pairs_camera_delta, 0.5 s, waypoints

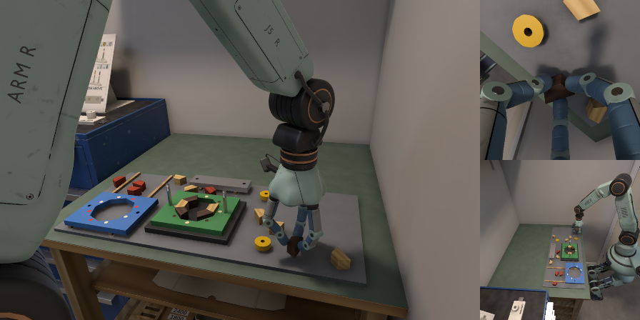R 101 142 559, 4 92 40, 100 -4 1, 19, tips 0 -18 146, 13 8 145, -16 10 146. Base. Camera 417, -4 -91 -41

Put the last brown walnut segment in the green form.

position x=-74 y=-94 z=+31 rotation rx=-1.4 ry=-22.3 rz=-9.9 grip=-15 thumb thumb_x=+0 thumb_y=+4 thumb_z=-2 index index_x=-2 index_y=+0 index_z=+0 middle middle_x=+4 middle_y=-5 middle_z=-2 | base forward=+0 left=+0 turn_left=+0.0
